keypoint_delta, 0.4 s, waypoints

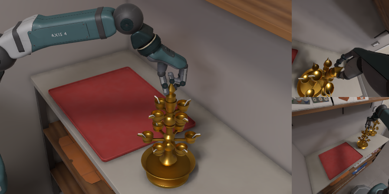R 71 614 975, 0 100 0, 100 0 -5, 1, tips 3 34 125, 28 57 125, 7 44 70. Base. Camera 930, 0 55 83, 100 0 0

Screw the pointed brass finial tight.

R501500500503499501494500501t514510496i492491495m500500500 B500500500
